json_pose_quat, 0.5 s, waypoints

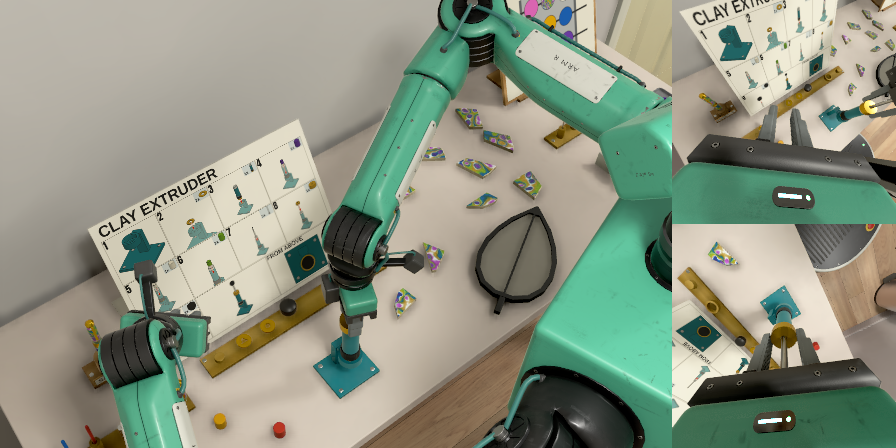R 446 47 964, 1 0 -100, -77 64 0, 36. L 609 238 1057, 34 -62 -71, -87 -49 1, 20. Base. Camera 64 618 2044, 37 -51 -78, -81 -58 0
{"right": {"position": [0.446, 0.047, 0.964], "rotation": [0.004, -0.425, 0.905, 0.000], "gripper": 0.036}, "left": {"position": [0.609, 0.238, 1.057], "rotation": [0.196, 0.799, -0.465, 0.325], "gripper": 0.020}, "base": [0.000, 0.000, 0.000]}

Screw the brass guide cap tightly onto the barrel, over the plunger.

{"right": {"position": [0.446, 0.047, 0.963], "rotation": [0.003, -0.233, 0.973, 0.001], "gripper": 0.029}, "left": {"rotation": [0.196, 0.800, -0.465, 0.325]}}
